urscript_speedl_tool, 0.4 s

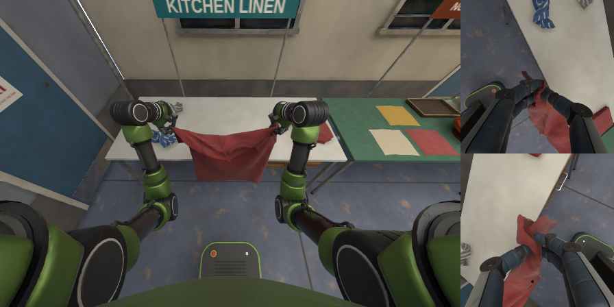R 200 490 477, 4 94 33, 53 26 -81, 0, tips 0 -12 143, 12 2 146, -12 3 145. L -259 489 476, -5 95 32, 52 -25 81, 0, tips 0 11 144, 12 0 147, -12 -3 146. Base. Head 0 55. Camera 1732, 0 82 57, 100 0 0

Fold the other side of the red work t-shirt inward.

speedl(in_tool([-0.001, 0.002, 0.012, 0.00, 0.00, 0.00]), a=5) # right
rq_move(255) # right
set_thumb([0.000, 0.000, 0.000]) # right
set_index([0.000, 0.000, 0.000]) # right
set_middle([0.000, 0.000, 0.000]) # right
speedl(in_tool([-0.002, -0.001, 0.012, 0.00, 0.00, 0.00]), a=5) # left
rq_move(255) # left
set_thumb([0.000, 0.000, 0.000]) # left
set_index([0.000, 0.000, 0.000]) # left
set_middle([0.000, 0.000, 0.000]) # left
set_base([0.000, 0.000, 0.000])
set_head([0.00, 0.00])
